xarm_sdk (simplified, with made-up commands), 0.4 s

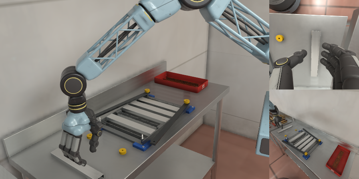R 716 417 90, -1 0 -100, 20 98 -1, 47, tips 0 -36 176, 30 34 178, 0 34 179, -30 34 178. Camera 168 1003 665, 45 -80 -40, -88 -47 -5
arm.set_servo_cartesian([715.5, 417.5, 90.1, -179.6, -0.5, 168.3])
arm.set_gripper_position(261)
arm.move_thumb(0.0, -36.1, 175.5)
arm.move_index(30.3, 34.1, 177.6)
arm.move_middle(0.0, 34.0, 178.5)
arm.move_ring(-30.3, 33.8, 177.9)

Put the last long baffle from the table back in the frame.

arm.set_servo_cartesian([716.6, 424.5, 82.4, -180.0, -0.4, 168.4])
arm.set_gripper_position(262)
arm.move_thumb(0.0, -36.2, 175.4)
arm.move_index(30.3, 34.2, 177.5)
arm.move_middle(0.0, 34.1, 178.5)
arm.move_ring(-30.3, 33.5, 177.8)
